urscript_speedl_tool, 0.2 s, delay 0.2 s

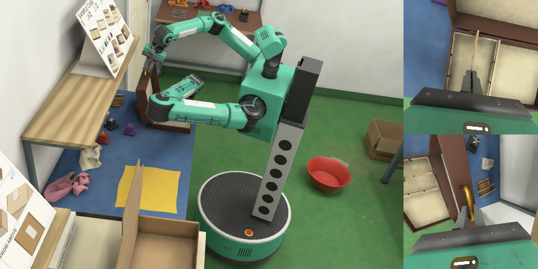R -157 976 1774, -35 94 2, -94 -35 5, 16. L 14 1157 1660, -34 94 2, 6 0 100, 3. Base. Camera 2007, 8 61 79, 99 -13 0

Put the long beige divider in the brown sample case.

speedl(in_tool([0.000, 0.000, 0.000, 0.00, 0.00, 0.00]), a=5) # right
rq_move(218) # right
speedl(in_tool([0.000, 0.005, 0.011, 0.00, 0.00, 0.00]), a=5) # left
rq_move(255) # left
set_base([0.000, 0.000, 0.00])
